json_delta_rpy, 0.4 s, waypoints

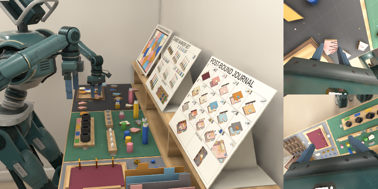R 311 -332 290, 1 0 -100, 0 100 0, 110. L 308 336 52, -4 -5 -100, -60 -80 6, 45. Base. Camera 550 -1457 652, 2 95 -31, 100 -1 2

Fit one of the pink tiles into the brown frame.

{"right": {"position": {"x": -0.2, "y": 0.1, "z": 0.2}}, "left": {"position": {"x": -31.0, "y": 54.5, "z": 2.4}, "rotation": {"roll": -1.1, "pitch": 1.2, "yaw": -26.0}, "grip": 0.35}, "base": {"forward": 0.0, "left": 0.1, "turn_left": 0.0}}
